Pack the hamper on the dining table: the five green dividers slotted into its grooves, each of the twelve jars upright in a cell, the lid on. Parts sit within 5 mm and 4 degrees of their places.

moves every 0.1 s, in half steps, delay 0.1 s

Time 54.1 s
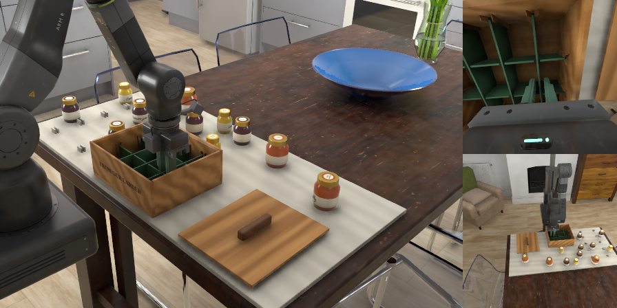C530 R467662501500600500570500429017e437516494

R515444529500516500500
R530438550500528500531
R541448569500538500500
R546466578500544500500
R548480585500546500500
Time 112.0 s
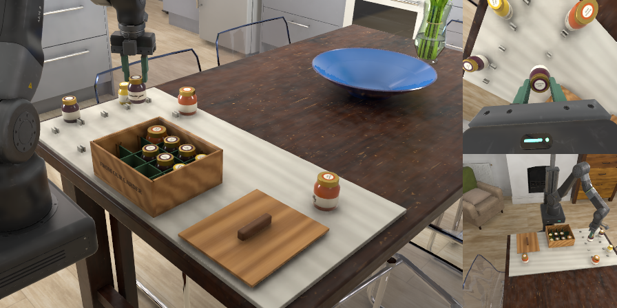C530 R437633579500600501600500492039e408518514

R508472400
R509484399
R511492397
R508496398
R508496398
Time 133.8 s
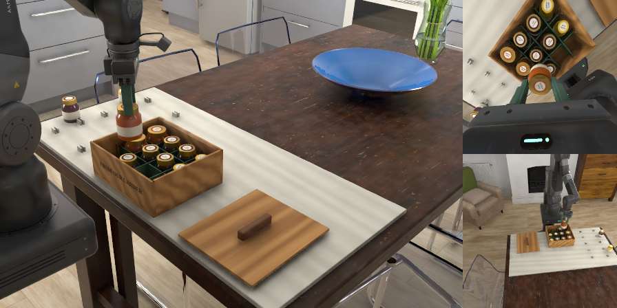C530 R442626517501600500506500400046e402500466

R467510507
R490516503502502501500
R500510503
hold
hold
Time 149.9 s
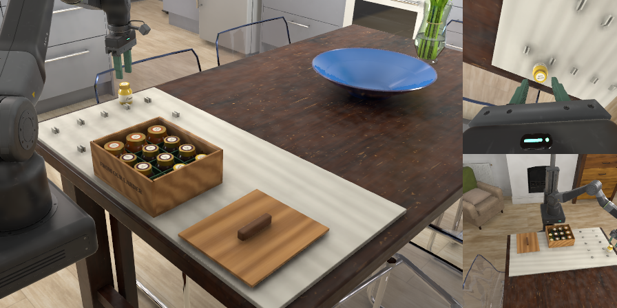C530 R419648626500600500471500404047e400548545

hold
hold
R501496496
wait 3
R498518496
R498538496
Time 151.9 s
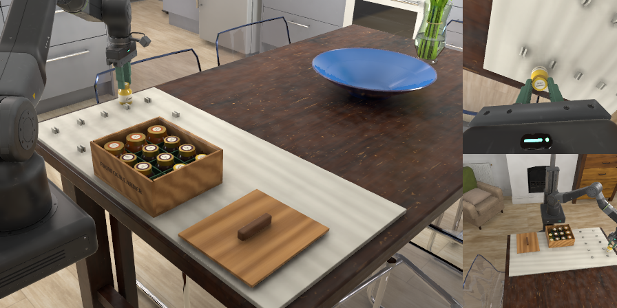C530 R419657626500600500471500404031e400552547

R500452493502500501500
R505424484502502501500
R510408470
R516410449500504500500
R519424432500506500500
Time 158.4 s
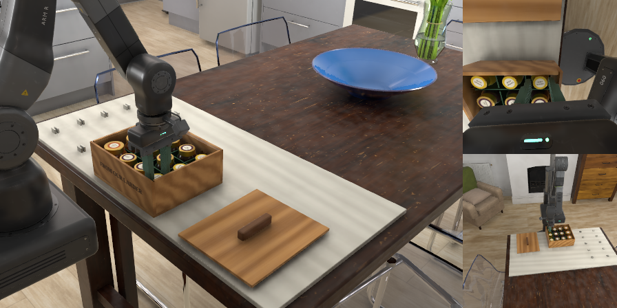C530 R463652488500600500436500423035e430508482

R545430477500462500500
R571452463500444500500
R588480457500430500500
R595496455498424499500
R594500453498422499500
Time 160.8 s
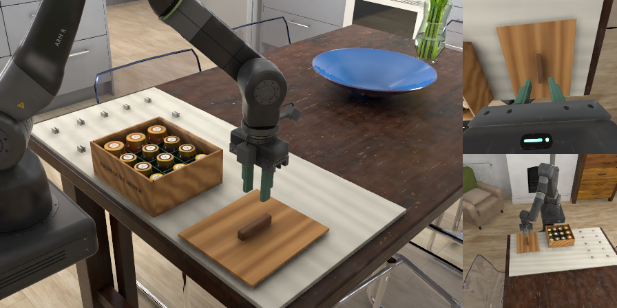C530 R516646462500600500572500430035e455517466

R497530500
R497552500
R497566500
R499566502
R499556502
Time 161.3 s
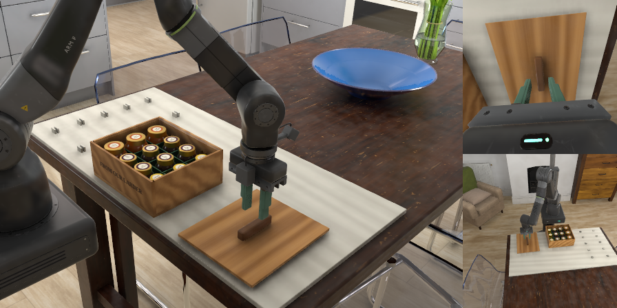C530 R516658462500600499572500430035e462523468

R497540500
R496524499501500498465
R497510500
R497502500
R497500500
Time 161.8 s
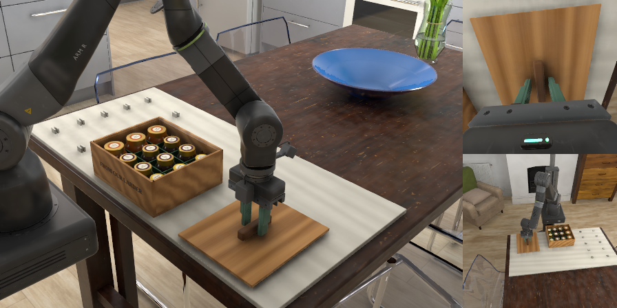C530 R516667462500600500572500430035e469528469

hold
hold
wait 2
R497476500
R493448502500498500500
R487418510500492500500
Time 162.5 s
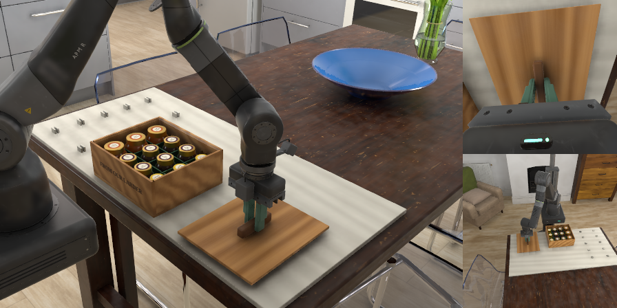C530 R516664462500600500572500430018e468527469

R477402520500484500500
R462402534500472500500
R448414545500462500500
R438434558500452500500
R429452567500444500500
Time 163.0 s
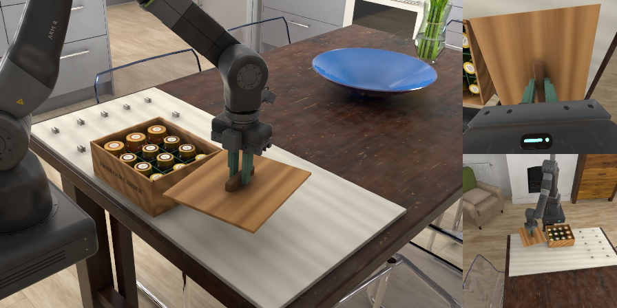C530 R506640471500600500587500451018e447513469

R421470570500440500500
R418482574502440501500
R418492574502438501500
R418496574500438500500
R417498575500438500500
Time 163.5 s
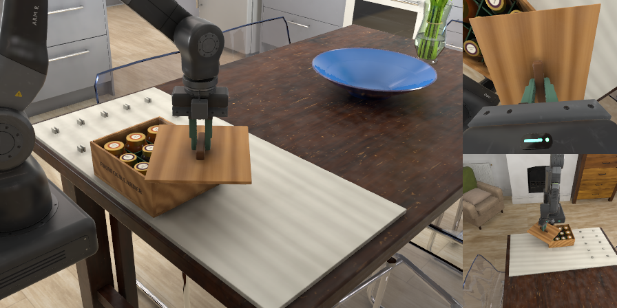C530 R485634491500600500600500507018e428506473

R417498575502438501500
R418498574502438501500
R421500570502440501500
R434500560502450501500
R450504545502462501500
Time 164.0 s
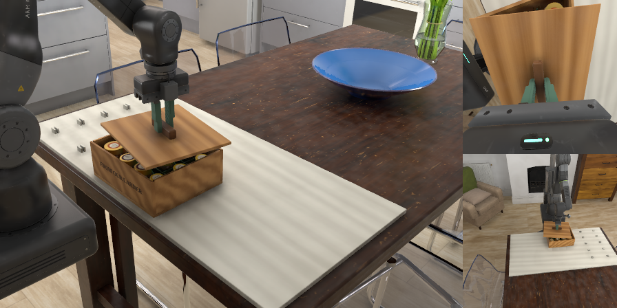C530 R463635511500600500580500560018e416504477

R473512525500480500500
R491516508500494500500
R500510500
hold
hold
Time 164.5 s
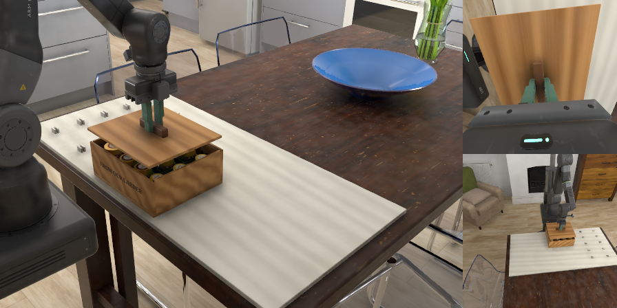C530 R458638515500600500571500570018e415505481

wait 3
R501498498
hold
R500498500
hold
hold
R498508499
R501518498
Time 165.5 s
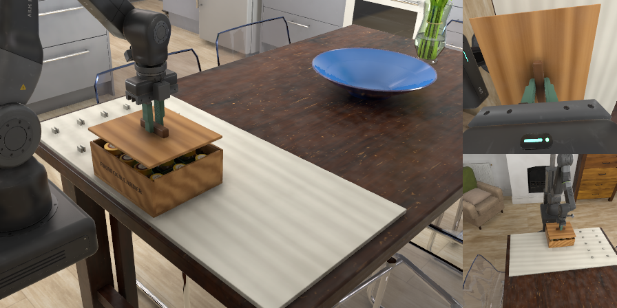C530 R459638515500600500571500570018e415505481

R501522498
R498522499
R498520499
R498518499500500500514
R498510499
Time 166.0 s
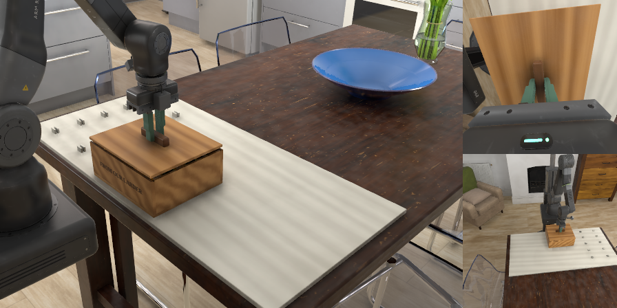C530 R459644516500600500571500570018e419507487

hold
hold
hold
hold
R498484499500500500540
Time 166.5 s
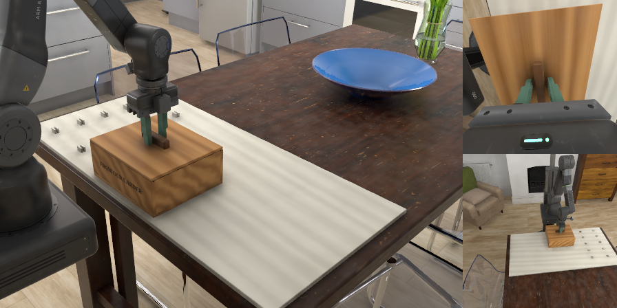C530 R459645516500600500571500570032e420507488

R500466500500500500540
R498440499500500500540
R496422495500500500538
R492414491
R489414489
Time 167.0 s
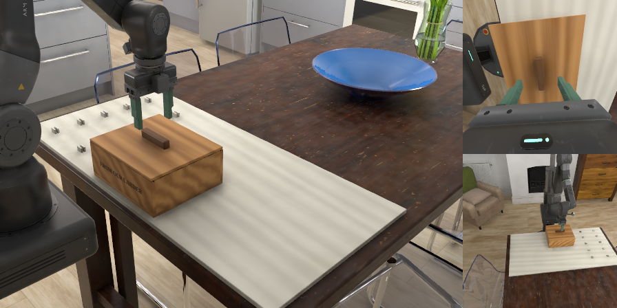C530 R458631515500600500571500570084e413503478

R487424487
R488438486
R492456491
R495472496
R497488498
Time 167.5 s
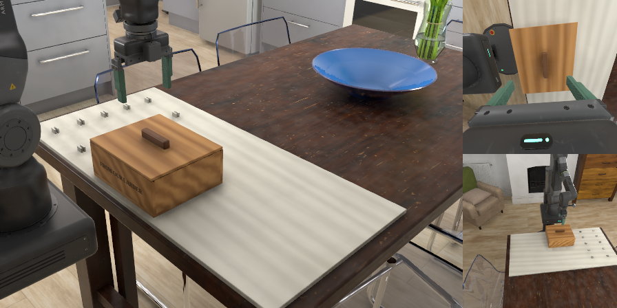C530 R455614512500600500571500570110e402500462

hold
hold
hold
hold
hold
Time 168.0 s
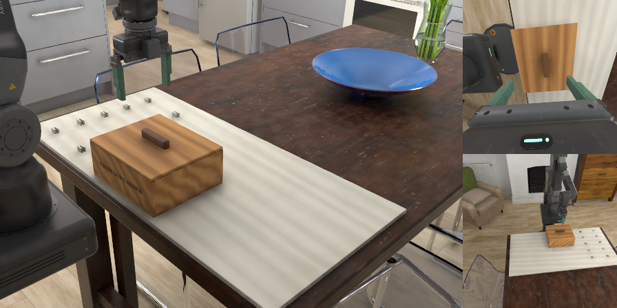C530 R455613512500600500571500570110e401500461

hold
hold
hold
hold
hold
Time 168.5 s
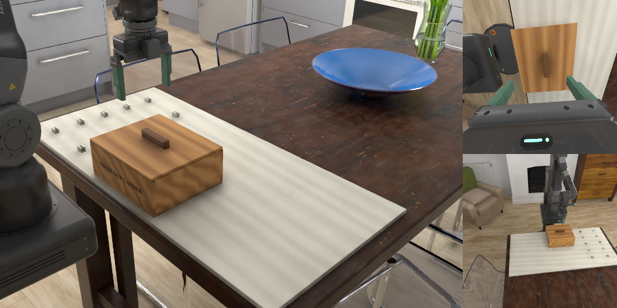C530 R455613512500600500571500570110e401500461

done
